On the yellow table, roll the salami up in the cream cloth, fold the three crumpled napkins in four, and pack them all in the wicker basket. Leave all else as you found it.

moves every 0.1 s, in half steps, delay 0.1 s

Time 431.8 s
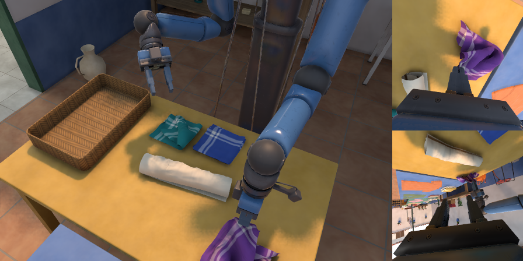C547 R477640421525552418596500529042e526631512 L533675338491598484460482410002e582624415

L498420501481502509500
L498418501481502509500
L498418501481502509500
L495416503479502509500
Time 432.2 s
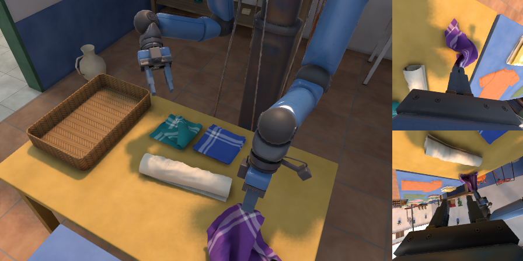C547 R477640421525552418596500529042e526631512 L533657338483594470461466415002e584627420

L495418505479502511500
L495420505480502511500
L494422509481502509500
L493422511477502510500
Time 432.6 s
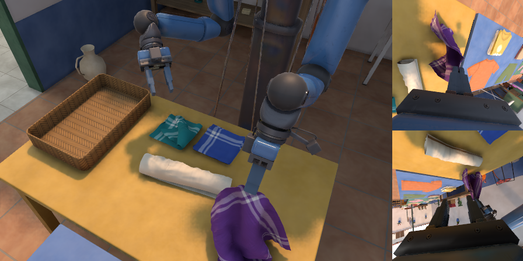C547 R477640421525552418596500529042e526631512 L532639339475586456463450422002e585628422

L490420514477502510500
L485416519477502510500
L484418523477502510500
L483422525477502510500
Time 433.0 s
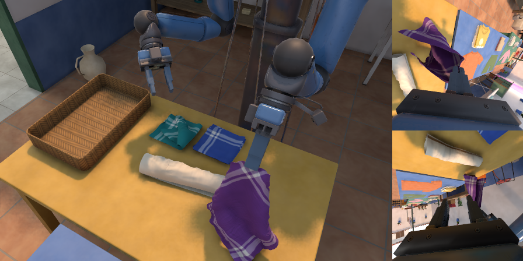C547 R477640421525552418596500529042e526631512 L529621343468575442467434433002e585628425

L484428523476502512500
L486434521476502512500
L487444517477502510500
L490454514479502511500
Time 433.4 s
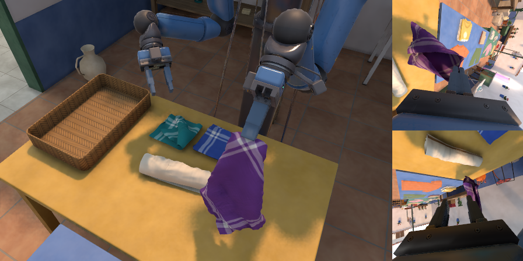C547 R477640421525552418596500529042e526631512 L526605348462560430472420447002e585629428

L494474507488500507500
hold
hold
hold
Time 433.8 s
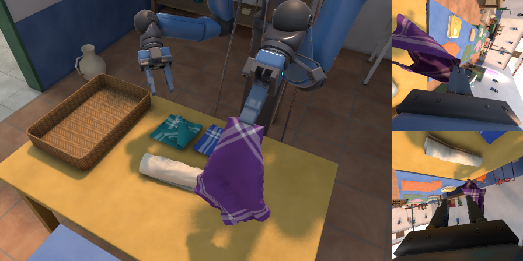C547 R477640421525552418596500529042e526631512 L525600349459553426475415453002e585630430

hold
hold
hold
hold
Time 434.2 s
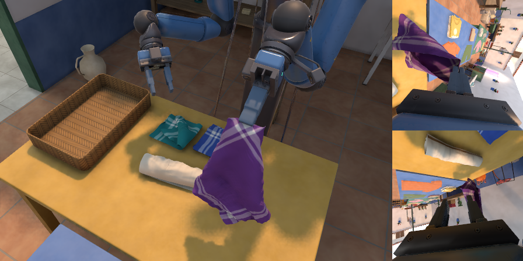C547 R477640421525552418596500529042e526631512 L525601349459553426475416453002e585630430

hold
hold
hold
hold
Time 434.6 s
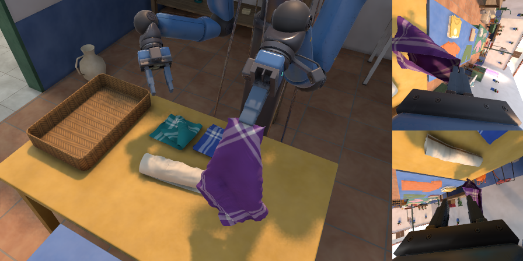C547 R477640421525552418596500529042e526631512 L525601349459554426475416453002e585630430

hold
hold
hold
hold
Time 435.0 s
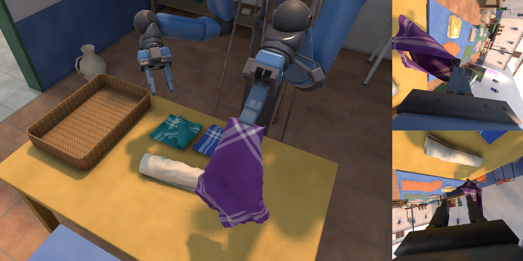C547 R477640421525552418596500529042e526631512 L525601349459554426475416453002e585630430

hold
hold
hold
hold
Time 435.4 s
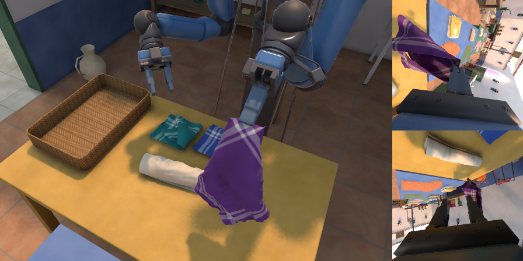C547 R477640421525552418596500529042e526631512 L525601349459554426475416453002e585630430

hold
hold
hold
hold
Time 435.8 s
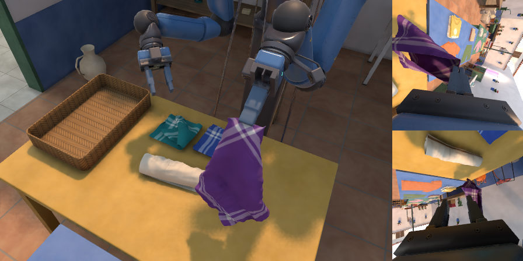C547 R477640421525552418596500529042e526631512 L525601349459554426475416453002e585630430

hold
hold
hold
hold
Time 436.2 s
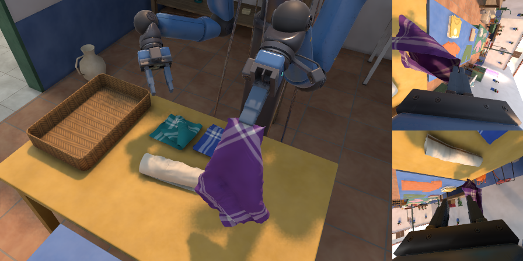C547 R477640421525552418596500529042e526631512 L525601349459554426475416453002e585630430

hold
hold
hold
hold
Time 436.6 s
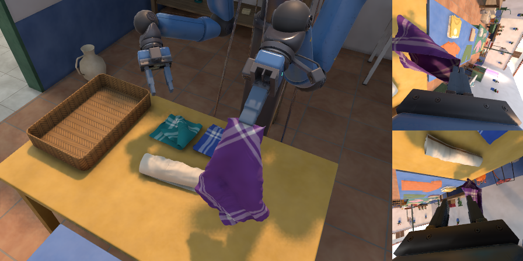C547 R477640421525552418596500529042e526631512 L525601349459554426475416453002e585630430

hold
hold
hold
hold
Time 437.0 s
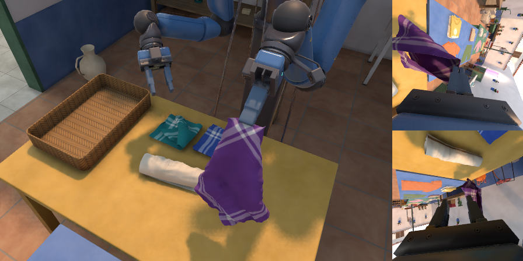C547 R477640421525552418596500529042e526631512 L525601349459554426475416453002e585630430

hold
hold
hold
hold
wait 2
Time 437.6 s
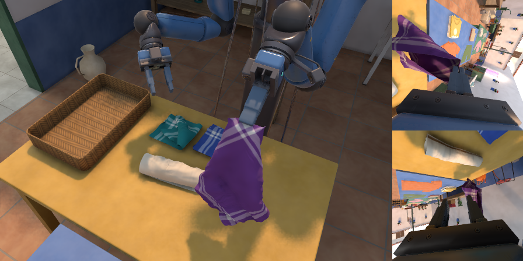C547 R477640421525552418596500529042e526631512 L525601349459554426475416453002e585630430

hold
R502500499
R518502486497496497500
R534506474493492496500
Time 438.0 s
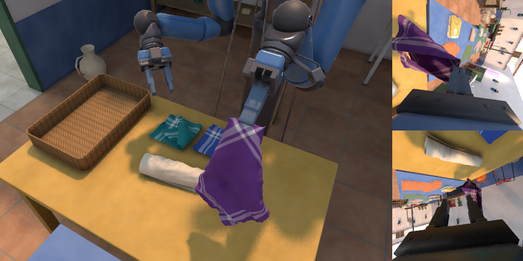C547 R478641420525552418595500530042e526630513 L525601349459554426475416453002e585630430

R547510465491490496500
R557510457489490495497
R562512452489490495500
R568514448489490495500
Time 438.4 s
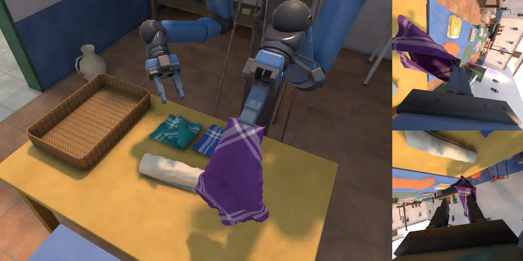C547 R489643412533545417593499537042e524630517 L525601349459554426475416453002e585630430

R570514446489490495500
R571514444491490496500
R569516442491490496500
R567516443489490495500
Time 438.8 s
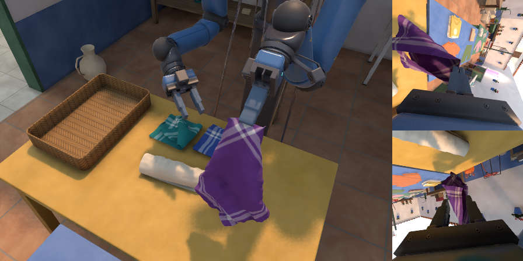C547 R504646399541538417590499544039e517631518 L525601349459554426475416453002e585630430

R562516446489490495497
R555514448491492496500
R547514448493492496500
R540516449495494497500
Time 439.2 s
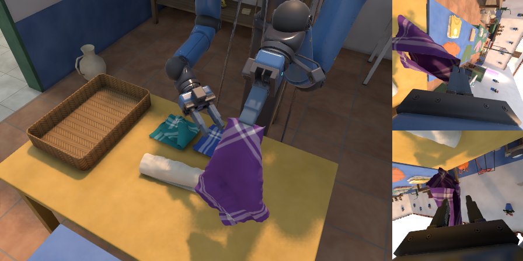C547 R518650387548530418586499550039e512632511 L525601349459554426475416453002e585630430

R533518447495494497500
R529518446494494498500
R528516449494496498500
R524514455497496497500
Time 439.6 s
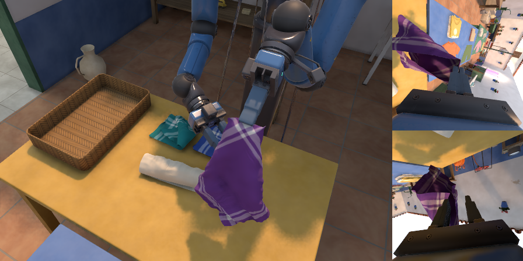C547 R525654375552525419584500554036e508633500 L525601349459554426475416453002e585630430

R523512461
R521510466498498499500
R520508470
R520506472
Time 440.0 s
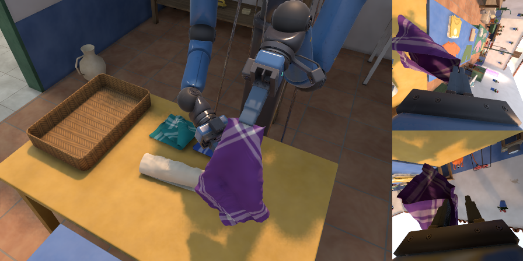C547 R530657367554523419583500556036e508633492 L525601349459554426475416453002e585630430

R517506474
R516506477
R513506483
R510504486
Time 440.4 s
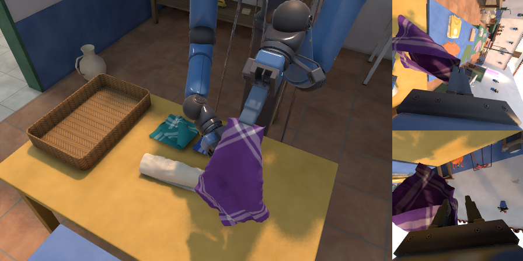C547 R534658361554523419583500556036e508632487 L525601349459554426475416453002e585630430

hold
hold
hold
hold
R500500500
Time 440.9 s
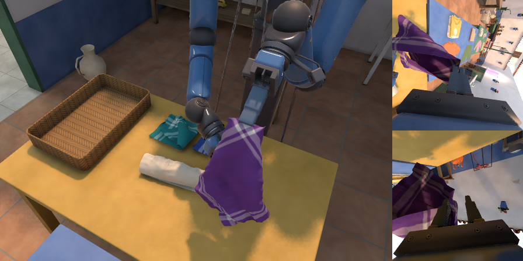C547 R535659360554523419583500556036e508632486 L525601349459554426475416453002e585630430

R500500500500500500479
hold
hold
hold
hold
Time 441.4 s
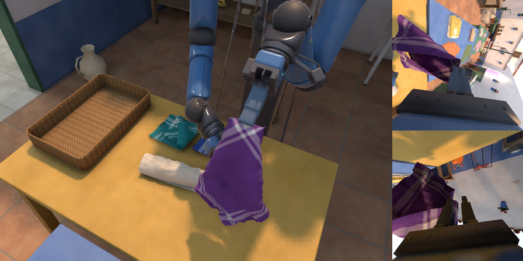C547 R535659360554523419583500556015e508632486 L525601349459554426475416453002e585630430

hold
R500500500500500500484
hold
hold
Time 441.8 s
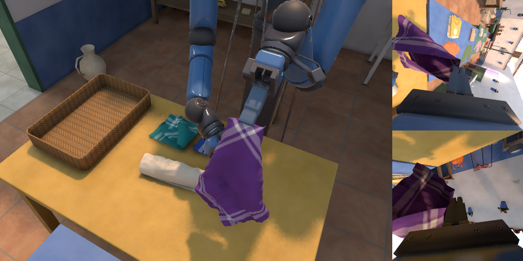C547 R535659360554523419583500556002e508632486 L525601349459554426475416453002e585630430

hold
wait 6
B498502500
B493506500
R502498501 B487512500
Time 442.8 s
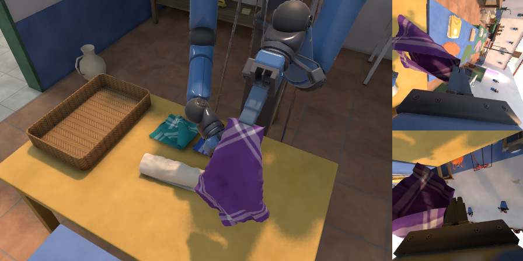C547 R535659360554523419583500556002e509632487 L525601349459554426475416453002e587630430

B480518500
B474524500
B469528500
B466531500
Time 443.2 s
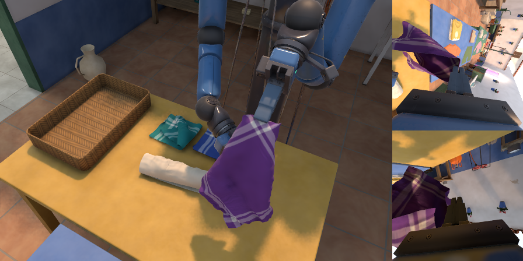C547 R547659364554523419583500556002e523632491 L537601353460554426475416453002e600630435

B464532500
B463533500
L499500502498500499500 B464533500
B465532500
